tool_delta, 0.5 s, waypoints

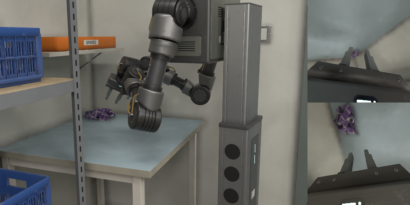R -153 296 1852, -58 80 16, 79 60 -16, 34. L -192 275 1599, -44 75 49, -89 -44 -12, 36. Base. Camera 1236, 0 18 98, 100 1 0

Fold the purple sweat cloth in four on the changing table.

R527453633450506456500 L500500501500500500500 B500500500
